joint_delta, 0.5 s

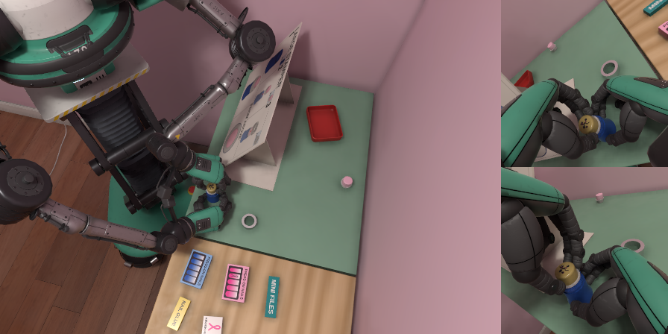R joints 71 6 -137 55 -152 -40 -72, 372 103 19, -62 51 -60, 64 77 0, 31, tips 15 23 124, 24 69 125, 6 69 125, -10 43 56, -22 41 51. L joints 55 32 -94 110 26 -105 129, 365 109 69, -3 1 -100, -66 -75 1, 25, tips 15 -24 124, 23 -64 125, 6 -64 125, -10 -40 66, -21 -39 59. Torso joints 358. Base. Camera 723 -54 939, -35 29 -89, 62 79 2

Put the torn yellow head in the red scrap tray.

R497498498495499499502485t501528491i498484495m499488496r500500500l501499501 L520504504517525485499481t501484497i499507498m500507497r500500495l501499496 B500500500
